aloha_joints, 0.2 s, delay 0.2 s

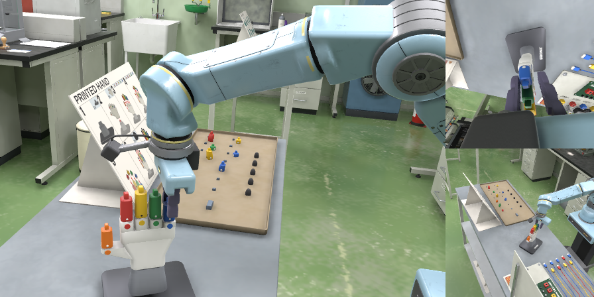R joints -31 44 -43 80 6 75 116, 647 52 1081, 5 -7 -100, -47 88 -8, 27. Torso joints 582. Base. Camera 472 677 1430, 13 -92 -37, -98 -17 7
[-0.538, 0.768, -0.752, 1.405, 0.109, 1.316, 2.031, 0.38, 0.582, 0.000, 0.000, 0.000]

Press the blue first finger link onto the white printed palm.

[-0.534, 0.765, -0.753, 1.398, 0.100, 1.330, 2.025, 0.39, 0.582, 0.000, 0.000, 0.000]
